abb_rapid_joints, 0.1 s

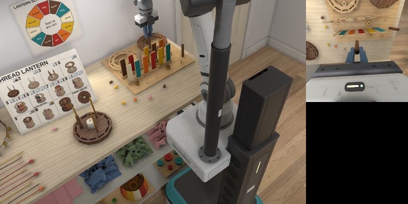R joints 0 19 98 0 63 -3, 571 -2 284, 0 -1 -100, 5 -100 1, 14. Torso joints 505. Base. Camera -518 619 1092, 61 -33 -72, -56 -83 -9
MoveAbsJ [0.1,18.7,98.4,-0.4,62.7,-2.7], vmax, fine, tool0;
g_MoveTo 14.5;
Set_torso [505.0];
Set_base [0.0,0.0,0.0];

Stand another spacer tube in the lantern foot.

MoveAbsJ [-6.3,15.8,101.8,-0.5,62.3,3.2], vmax, fine, tool0;
g_MoveTo 0.5;
